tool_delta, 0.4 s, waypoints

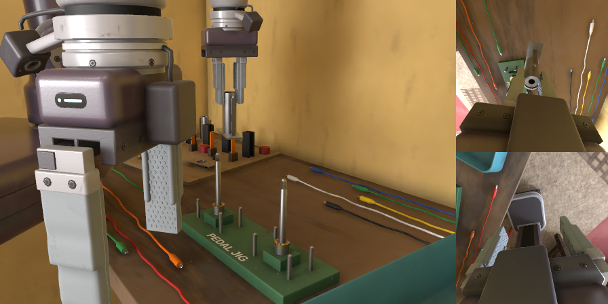R -69 134 256, 0 100 0, -29 0 -96, 94. L 2 92 756, 0 100 1, 97 0 25, 27. Base. Camera 304, 0 25 97, 100 1 0

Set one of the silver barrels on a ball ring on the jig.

R500500500500500500500 L382451486499499464473 B500500500
